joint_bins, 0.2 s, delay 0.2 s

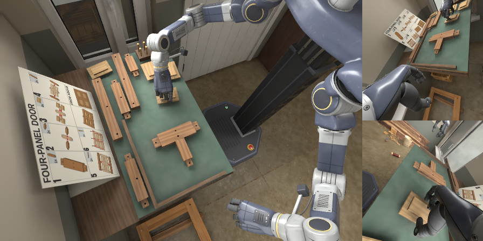R joints 56 55 -77 89 83 -76 -53, 468 -160 40, 0 0 -100, 21 98 0, 31, tips 16 15 107, 16 78 108, 6 44 74, -10 40 66, -22 39 60. L joints 75 54 -48 91 77 -100 -45, 441 387 143, 0 0 -100, -71 71 0, 46, tips 15 -16 124, 24 -77 125, 6 -77 125, -10 -40 66, -22 -39 60. Torso joints 541. Base. Camera 662 259 825, -23 -32 -92, -90 42 8

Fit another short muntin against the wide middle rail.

128 128 128 127 128 128 127 82 128 128 128 128 128 128 128 128 128 128 128 128 128 128 128 128 128 128 128 128 128 128 123 128 128 128 128 128 128 128 128 128 128 128 128 128 128 128 128 128 128 128
